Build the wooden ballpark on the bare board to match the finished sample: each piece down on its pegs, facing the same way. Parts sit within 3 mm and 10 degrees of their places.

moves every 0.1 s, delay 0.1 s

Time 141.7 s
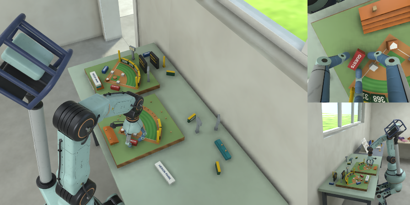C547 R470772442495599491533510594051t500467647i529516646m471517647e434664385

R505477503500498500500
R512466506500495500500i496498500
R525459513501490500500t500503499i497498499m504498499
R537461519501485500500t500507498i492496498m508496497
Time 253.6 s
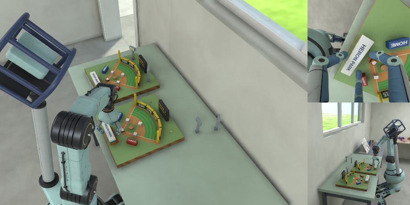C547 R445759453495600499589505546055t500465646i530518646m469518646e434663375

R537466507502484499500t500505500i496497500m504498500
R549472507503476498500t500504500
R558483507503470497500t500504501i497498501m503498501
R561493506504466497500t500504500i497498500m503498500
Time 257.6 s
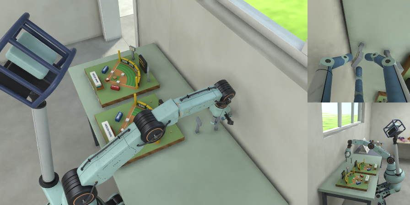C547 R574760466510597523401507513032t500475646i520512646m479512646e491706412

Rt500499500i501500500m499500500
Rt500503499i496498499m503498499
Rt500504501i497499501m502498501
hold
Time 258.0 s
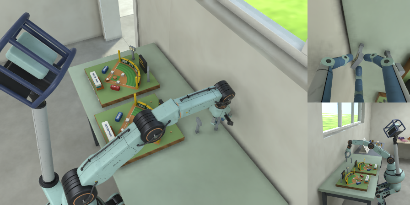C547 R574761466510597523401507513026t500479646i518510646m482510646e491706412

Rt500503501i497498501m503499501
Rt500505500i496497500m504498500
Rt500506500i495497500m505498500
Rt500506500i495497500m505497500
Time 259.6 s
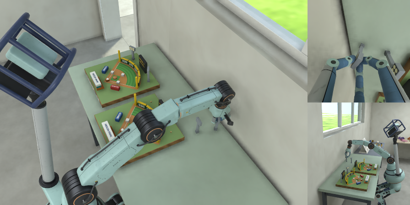C547 R574761466510597523401507513009t500483647i508507645m493507645e491706412

R500496500
R500490500501500499500
R498477500502501498500
R495464501501503498500
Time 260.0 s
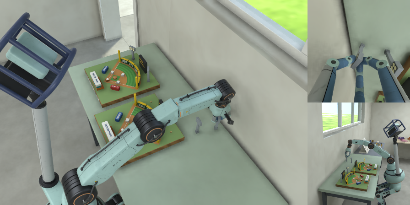C547 R574756466511596524401508513008t500484647i507507644m494507645e490704412

R487455507500509500500
R477453514500517502500
R463458521499526504500
R452466526498534506500
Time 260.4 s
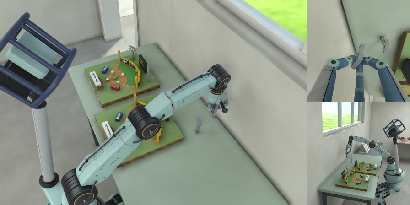C547 R561735472515597519410505543008t500484647i507507644m494507645e484699414

R447480529497537507500
R446492530497539506500
R446498529497539505500
R445499529497540504500
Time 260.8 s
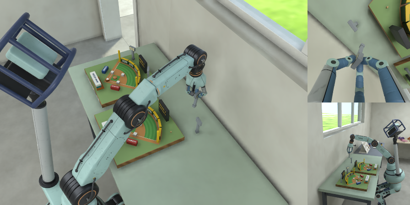C547 R541731483515599508442502581008t500484647i507507644m494507645e471691420

R446500530497540502500
R447501530497540501500
R447501529497539499500
R446501530498540497500
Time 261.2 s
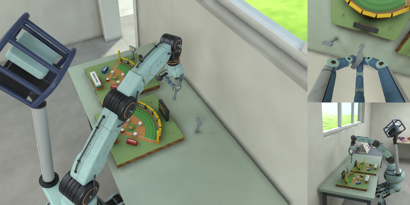C547 R517731495515599494497506600008t500484647i507507644m494507645e461692429

R447501529499539496500
R449503528499537496500
R459509522499530496500
R470518517499522496500
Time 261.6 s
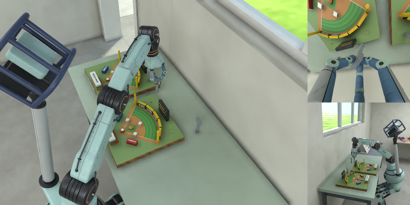C547 R495734508517597483552506585008t500484647i507507644m494507645e453698441

R483526509499513498500
R493531504499506500500
R498531500499502501500
R500526500499501502500
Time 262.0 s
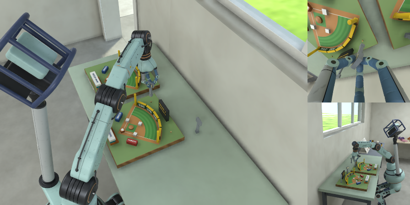C547 R492745509516597480559507580008t500484647i507507644m494507645e451698441

R500516500
R501509500
hold
R500501500
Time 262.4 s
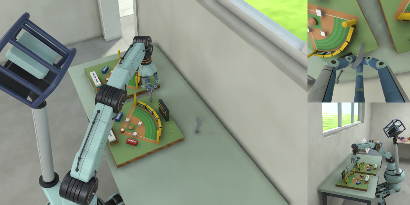C547 R492750509514597480559508580008t500484647i507507644m494507645e452698441

R500500500499500500500
R500500500
hold
hold
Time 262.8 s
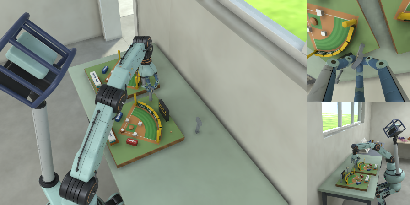C547 R492750509514597479559509580008t500484647i507507644m494507645e452699442

R501501500
R501502499499501500500
R502502499499502501500
R502502500499502501500
R501502500
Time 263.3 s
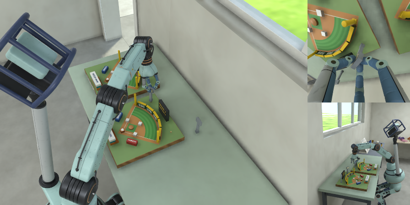C547 R492751509513597477561510579008t500484647i507507644m494507645e453701443

R500502500
R500503500
R500503500
R500503500
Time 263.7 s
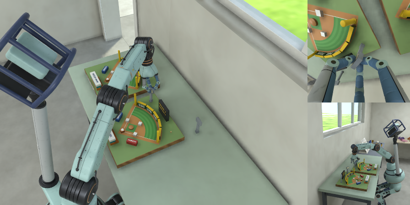C547 R492752509513596477561510578008t500484647i507507644m494507645e453701443

R500503500
R500504500
R500503500
hold
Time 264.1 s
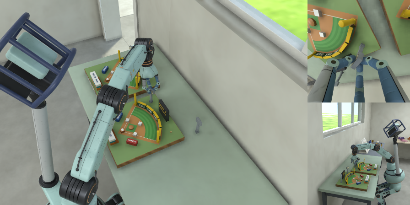C547 R493754509513596477561510578008t500484647i507507644m494507645e453700443

hold
Rt500508496i496495497m505494496
Rt500504497i501498499m500497498
Rt500496499i509503501m490502501
Rt500491500i515506502m484506502
Rt500491500i515506502m484507502
Rm490505501
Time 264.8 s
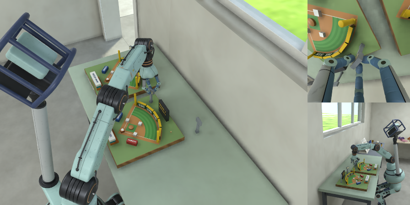C547 R492754509513596477561510579026t500477646i517511646m483510646e453700443

Rt500498500i504502500
Ri501500500m499500500
hold
hold
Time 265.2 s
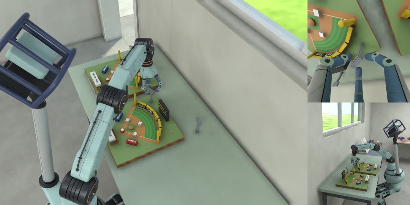C547 R492754509513596477561510579038t500473646i524513646m477513646e453700443

hold
hold
R500495500
R500489499t500499500i500501500m499501500
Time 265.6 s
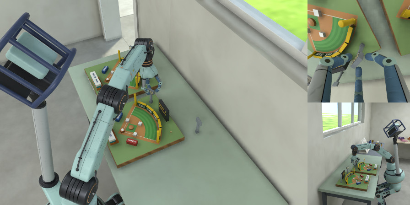C547 R493753509513597477561510579038t500473646i524513646m477513646e453701443

R504480496500501500500
R511473491501503500500
R523478482503506501500
R535488473504508502500
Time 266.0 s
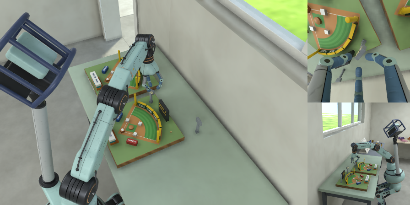C547 R496744506512597478563509577039t500472646i523514646m476514646e455699440

R544495465505511502500
R548499462506512502500
R550499460506513502500
R550499460506513503500
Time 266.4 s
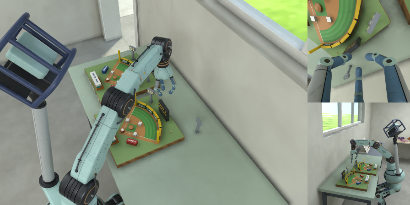C547 R515742491506599485575506566040t500472646i523514646m476514646e464693429

R550500461506513503500
R551500460505513503500
R549500462504513503500
R546501464504512502500
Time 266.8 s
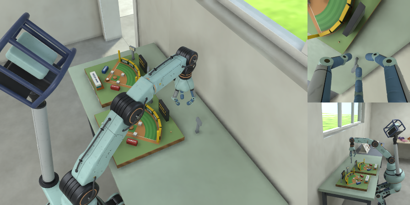C547 R536742474499600493586505550040t500472646i523514646m476514646e476696421

R538501470503510502500
R528501478502507502500
R516507488501504501500
R506513495
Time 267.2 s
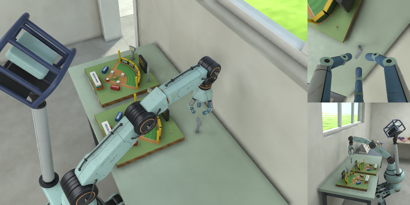C547 R551743463494600498592506539040t500472646i523514646m476514646e485703418

R501517499
R500520500500500500500
R500516500
R500508500
